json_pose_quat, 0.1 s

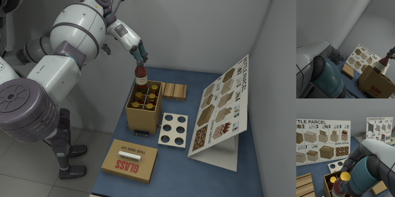R 610 -264 307, 29 15 -95, 40 -91 -2, 19, tips 21 36 153, 31 77 155, 6 74 154. L 407 46 145, 29 -91 -28, -94 -23 -24, 119, tips 21 13 152, 30 -130 154, 6 -130 154. Camera 528 -943 776, 11 69 -72, 98 -20 -3
{"right": {"position": [0.610, -0.264, 0.307], "rotation": [0.045, -0.966, -0.202, -0.158], "gripper": 0.019, "thumb": [0.021, 0.036, 0.153], "index": [0.031, 0.077, 0.155], "middle": [0.006, 0.074, 0.154]}, "left": {"position": [0.407, 0.046, 0.145], "rotation": [0.290, 0.583, -0.549, 0.524], "gripper": 0.119, "thumb": [0.021, 0.013, 0.152], "index": [0.030, -0.130, 0.154], "middle": [0.006, -0.130, 0.154]}}

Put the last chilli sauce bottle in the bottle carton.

{"right": {"position": [0.607, -0.261, 0.280], "gripper": 0.004, "thumb": [0.025, 0.062, 0.145], "index": [0.029, 0.057, 0.148], "middle": [0.006, 0.066, 0.151]}, "left": {"position": [0.407, 0.046, 0.144]}}
